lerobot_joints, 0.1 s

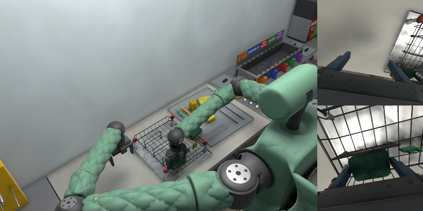R joints 70 20 -98 112 66 -83 94, 562 109 866, 0 0 -100, 2 -100 0, 110. L joints 92 65 -105 115 85 -77 50, 682 375 1008, 0 0 -100, 1 -100 0, 110. Torso joints 788. Base. Camera -216 740 2171, 62 -43 -66, -61 -79 -6
{"right_j1.pos": 69.8, "right_j2.pos": 19.6, "right_j3.pos": -98.4, "right_j4.pos": 111.5, "right_j5.pos": 65.8, "right_j6.pos": -83.4, "right_j7.pos": 93.8, "right_grip.pos": 100, "left_j1.pos": 91.9, "left_j2.pos": 65.3, "left_j3.pos": -105.3, "left_j4.pos": 114.6, "left_j5.pos": 84.6, "left_j6.pos": -77.2, "left_j7.pos": 50.2, "left_grip.pos": 100, "t1.pos": 787.6, "forward.pos": 0.0, "left.pos": 0.0, "turn_left.pos": 0.0}

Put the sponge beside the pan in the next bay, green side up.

{"right_j1.pos": 71.1, "right_j2.pos": 19.9, "right_j3.pos": -97.0, "right_j4.pos": 113.0, "right_j5.pos": 67.5, "right_j6.pos": -85.0, "right_j7.pos": 94.3, "right_grip.pos": 100, "left_j1.pos": 91.9, "left_j2.pos": 65.3, "left_j3.pos": -105.3, "left_j4.pos": 114.6, "left_j5.pos": 84.6, "left_j6.pos": -77.1, "left_j7.pos": 50.2, "left_grip.pos": 100, "t1.pos": 787.7, "forward.pos": 0.1, "left.pos": 0.0, "turn_left.pos": 0.0}
